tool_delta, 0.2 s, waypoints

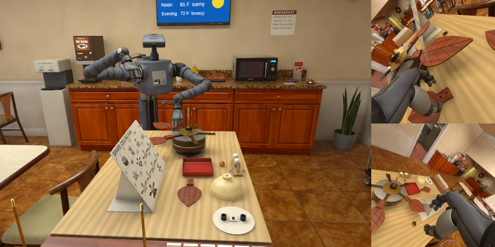R -300 259 1549, 10 98 -14, 55 -17 -82, 44, tips 15 17 124, 24 76 126, 6 77 126, -10 41 66, -22 39 60. L -79 611 1705, 0 100 0, 6 0 100, 50, tips 15 -14 125, 23 -79 125, 6 -79 126, -10 -40 66, -21 -39 60. Base. Camera 1437, 0 32 95, 100 1 0

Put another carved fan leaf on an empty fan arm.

R500500500t501500500i500499500m500499500r500500499l500500500 L500500514500500500501t500500500m500500500r500500500l500500500 B500500500
